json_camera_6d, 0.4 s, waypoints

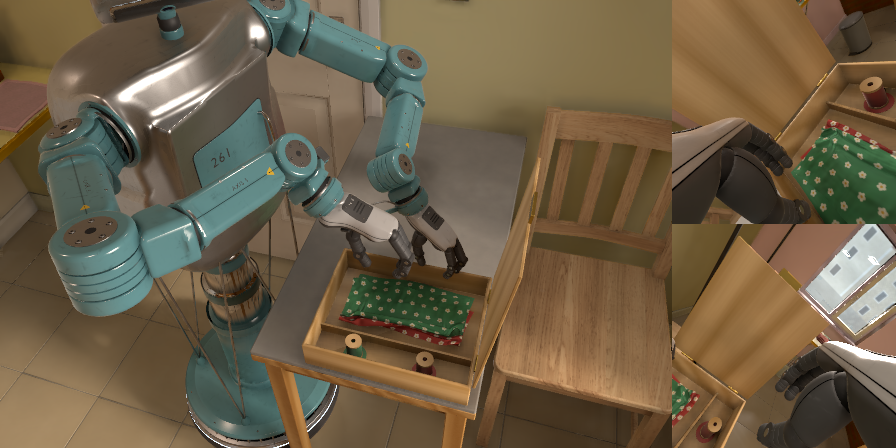R 72 60 903, 22 73 65, 89 13 -44, 40, tips 15 19 125, 21 74 125, 4 75 126. L 197 83 1157, 8 70 71, -84 -33 43, 42, tips 15 -19 125, 21 -75 126, 4 -75 125. Base. Camera 993, -7 -70 -71
{"right": {"position": [0.072, 0.060, 0.903], "rotation": [0.405, -0.675, 0.616, 0.888, 0.131, -0.441], "gripper": 0.040, "thumb": [0.015, 0.019, 0.125], "index": [0.021, 0.074, 0.125], "middle": [0.004, 0.075, 0.126]}, "left": {"position": [0.197, 0.083, 1.157], "rotation": [-0.537, 0.629, -0.562, -0.839, -0.333, 0.429], "gripper": 0.042, "thumb": [0.015, -0.019, 0.125], "index": [0.021, -0.075, 0.126], "middle": [0.004, -0.075, 0.125]}, "base": [0.000, 0.000, 0.000]}

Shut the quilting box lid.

{"right": {"position": [0.141, -0.009, 0.870], "rotation": [0.369, -0.685, 0.628, 0.887, 0.057, -0.459], "gripper": 0.040, "thumb": [0.015, 0.019, 0.125], "index": [0.021, 0.074, 0.125], "middle": [0.004, 0.075, 0.125]}, "left": {"position": [0.217, 0.010, 1.224], "rotation": [-0.525, 0.636, -0.566, -0.847, -0.327, 0.418], "gripper": 0.042, "thumb": [0.015, -0.019, 0.125], "index": [0.021, -0.074, 0.126], "middle": [0.004, -0.075, 0.125]}, "base": [0.000, 0.000, 0.000]}
